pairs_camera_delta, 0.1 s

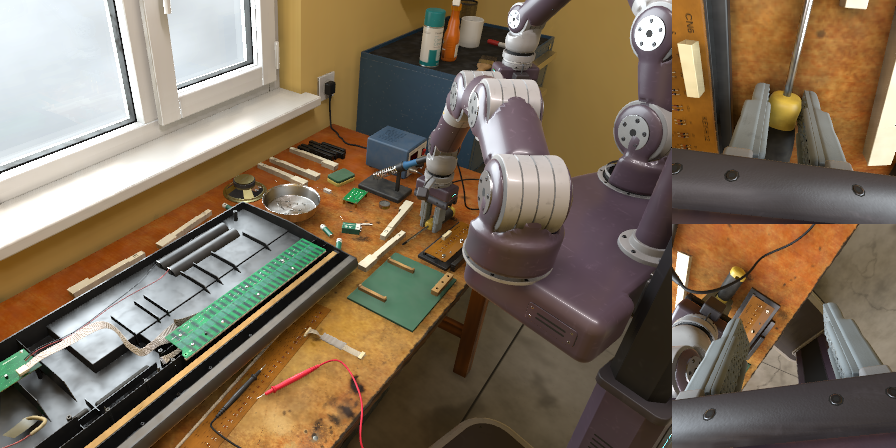R 401 -257 1294, -4 82 57, 99 -2 10, 65. L 240 0 1382, -4 82 57, -72 -42 55, 26. Base. Camera 1553, 4 -82 -57

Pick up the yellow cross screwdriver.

R: position x=+0 y=+0 z=+0 | L: position x=-1 y=-1 z=+0 rotation rx=+0.0 ry=+0.1 rz=+0.1 grip=-26 | base forward=+0 left=+0 turn_left=+0.0
